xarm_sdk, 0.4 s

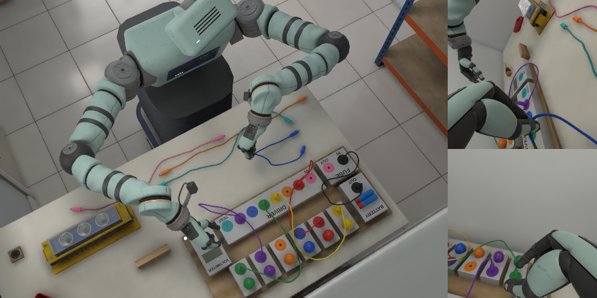R 711 -216 1022, 11 62 -78, 98 -17 0, 10, tips 13 23 105, 13 55 105, 6 36 63. L 555 -17 976, 33 8 -94, -35 94 -5, 0, tips 19 -33 105, 15 -39 104, 5 -38 52. Base. Camera 945 -320 2180, -34 19 -92, 50 86 -1
right.set_servo_cartesian([711.5, -215.7, 1022.3, 180.0, -38.9, 80.0])
right.set_gripper_position(110)
right.move_thumb(13.0, 22.8, 104.7)
right.move_index(12.9, 55.2, 105.0)
right.move_middle(5.5, 36.5, 62.5)
left.set_servo_cartesian([555.0, -16.7, 975.9, -177.1, 19.8, -158.8])
left.set_gripper_position(0)
left.move_thumb(18.8, -32.9, 105.4)
left.move_index(14.8, -38.7, 104.1)
left.move_middle(5.1, -38.1, 52.4)
base.move(0.0, 0.0, 0.0)

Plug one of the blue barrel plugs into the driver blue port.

right.set_servo_cartesian([711.5, -215.8, 1022.3, 180.0, -38.9, 80.0])
right.set_gripper_position(113)
right.move_thumb(13.0, 22.9, 105.0)
right.move_index(12.8, 55.6, 105.0)
right.move_middle(5.5, 36.4, 62.8)
left.set_servo_cartesian([554.8, -59.2, 926.3, -176.9, 19.8, -158.7])
left.set_gripper_position(5)
left.move_thumb(14.5, -49.3, 99.5)
left.move_index(17.0, -27.0, 98.8)
left.move_middle(5.1, -37.7, 52.7)
base.move(0.2, 0.0, 0.0)
